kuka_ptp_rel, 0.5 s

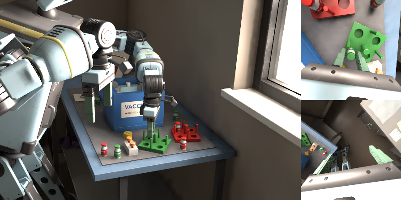R joints 149 83 -104 131 -68 107 -115, 302 -371 320, 0 0 -100, -25 -97 0, 110. L joints 103 19 -107 96 83 -72 68, 446 53 48, 0 0 -100, -19 -98 0, 34. Torso joints 470. Base. Camera 442 -1310 715, 0 93 -36, 100 1 3

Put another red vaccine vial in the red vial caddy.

R: PTP_REL {A1 -0.37, A2 -0.01, A3 -0.30, A4 0.01, A5 -0.29, A6 -0.27, A7 -0.09}
L: PTP_REL {A1 2.74, A2 0.34, A3 0.63, A4 1.75, A5 2.66, A6 -1.32, A7 0.51}
SET_torso({t1 1.5})
